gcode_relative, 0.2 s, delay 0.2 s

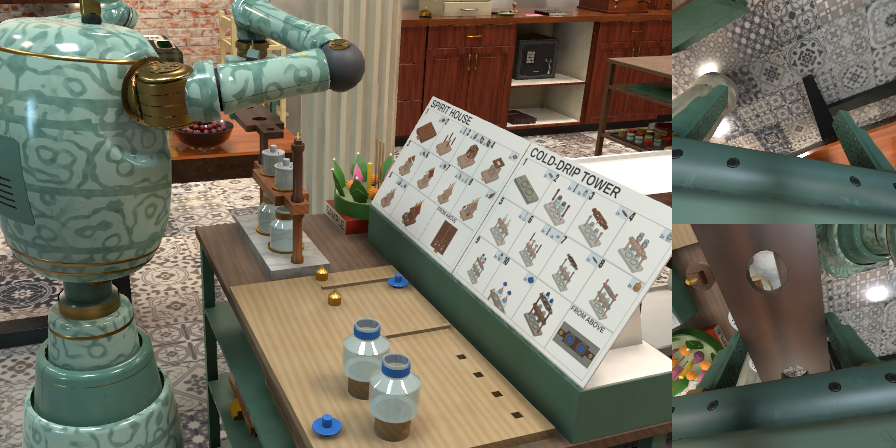R 360 -122 1123, -1 0 -100, -88 47 1, 79. L 375 397 1064, 0 0 -100, -43 90 0, 110. Base. Camera -728 -1352 1520, 69 62 -37, 68 -74 2

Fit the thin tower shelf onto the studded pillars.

T1 G91 G1 X32.3 Y9.9 Z-0.1 A0.0 B0.0 C0.0 S68.2
